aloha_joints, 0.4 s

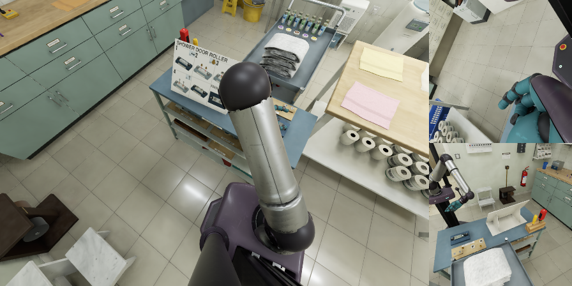R joints -51 51 -28 88 -25 88 -119, 467 53 1030, 41 -88 -24, -85 -27 -44, 36, tips 15 11 124, 16 81 125, 6 44 74, -10 40 66, -21 39 60. Torso joints 716. Base. Camera 0 180 1580, 41 17 -90, 39 -92 0
[-0.897, 0.887, -0.483, 1.542, -0.428, 1.542, -2.072, 0.38, 0.015, 0.011, 0.124, 0.016, 0.081, 0.125, 0.006, 0.044, 0.074, -0.010, 0.040, 0.066, -0.021, 0.039, 0.060, 0.716, 0.000, 0.000, 0.000]

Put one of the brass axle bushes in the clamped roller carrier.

[-0.889, 0.768, -0.562, 1.557, -0.192, 1.340, -1.667, 0.15, 0.015, 0.027, 0.124, 0.016, 0.066, 0.125, 0.006, 0.043, 0.075, -0.010, 0.040, 0.066, -0.021, 0.039, 0.060, 0.716, 0.000, 0.000, 0.000]
